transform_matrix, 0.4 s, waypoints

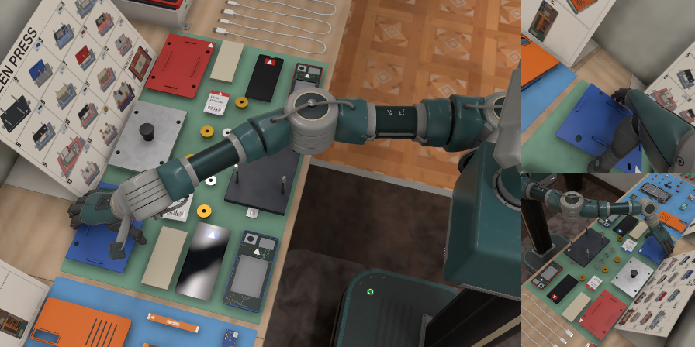R 738 138 13, 1 0 -100, 100 0 1, 96, tips 15 -23 117, 21 117 117, 4 118 119, -13 119 115, -28 115 94. Base. Camera 351 498 1051, 11 -48 -87, -97 -26 2
matrix: -0.002 1.000 0.008 0.738 1.000 0.002 -0.003 0.138 -0.003 0.008 -1.000 0.013; gripper: 0.096; thumb: 0.015 -0.023 0.117; index: 0.021 0.117 0.117; middle: 0.004 0.118 0.119; ring: -0.013 0.119 0.115; little: -0.028 0.115 0.094
base: 0.000 0.000 0.000

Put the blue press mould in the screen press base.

matrix: -0.002 1.000 0.008 0.738 1.000 0.002 -0.003 0.137 -0.003 0.008 -1.000 0.010; thumb: 0.015 -0.018 0.120; middle: 0.004 0.113 0.122; ring: -0.013 0.114 0.118; little: -0.028 0.113 0.096
